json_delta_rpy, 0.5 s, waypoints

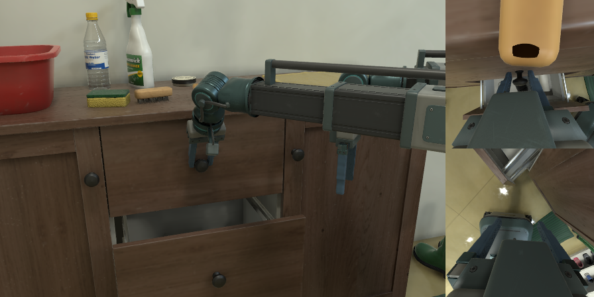R 450 -94 628, 0 0 -100, 0 -100 0, 80. L 775 31 669, 39 -40 -83, -71 -70 0, 35. Camera 250 861 1038, 46 -83 -33, -88 -48 -2

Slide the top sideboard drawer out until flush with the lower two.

{"right": {"position": {"x": 0.3, "y": -0.5, "z": -0.1}, "rotation": {"roll": 0.0, "pitch": -0.1, "yaw": 0.0}}, "left": {"position": {"x": -15.1, "y": 14.9, "z": -0.2}, "rotation": {"roll": 0.2, "pitch": 0.2, "yaw": 0.0}, "grip": 0.29}}
